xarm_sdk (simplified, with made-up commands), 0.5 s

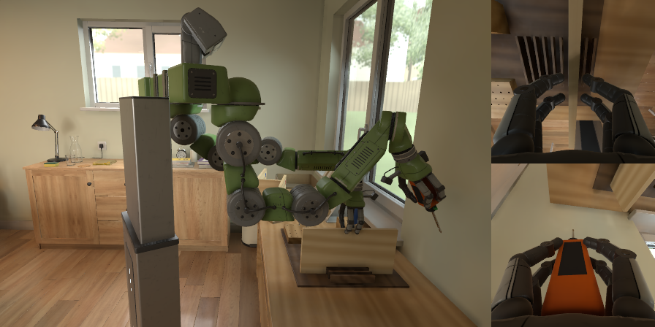R 589 -420 1102, 53 -19 -83, 34 94 1, 29, tips 19 -22 145, 18 23 144, -18 26 146, -18 -25 146. L 563 -189 922, 0 0 -100, -49 -87 0, 26, tips 18 21 147, 18 -21 147, -18 -21 146, -18 21 147. Base. Camera -261 -839 1362, 49 85 -20, 87 -50 1
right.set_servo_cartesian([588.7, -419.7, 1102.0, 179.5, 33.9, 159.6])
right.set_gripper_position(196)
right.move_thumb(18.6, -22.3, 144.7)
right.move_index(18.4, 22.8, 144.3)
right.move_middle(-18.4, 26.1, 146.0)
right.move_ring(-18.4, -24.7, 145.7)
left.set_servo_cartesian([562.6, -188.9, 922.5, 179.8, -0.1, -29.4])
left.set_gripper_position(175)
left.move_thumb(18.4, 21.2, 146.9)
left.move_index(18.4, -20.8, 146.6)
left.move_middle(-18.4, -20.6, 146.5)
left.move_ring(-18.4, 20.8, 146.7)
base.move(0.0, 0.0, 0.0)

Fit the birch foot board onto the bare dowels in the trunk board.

right.set_servo_cartesian([588.3, -419.5, 1102.7, 179.5, 33.9, 159.6])
right.set_gripper_position(96)
right.move_thumb(17.6, 12.1, 127.3)
right.move_index(20.4, -26.2, 108.3)
right.move_middle(-16.4, -23.9, 117.9)
right.move_ring(-16.4, 25.3, 114.6)
left.set_servo_cartesian([562.3, -188.9, 910.6, 179.8, -0.1, -29.5])
left.set_gripper_position(174)
left.move_thumb(18.4, 21.3, 146.9)
left.move_index(18.4, -20.7, 146.7)
left.move_middle(-18.4, -21.4, 147.1)
left.move_ring(-18.4, 21.2, 146.8)
base.move(0.0, -0.1, 0.0)
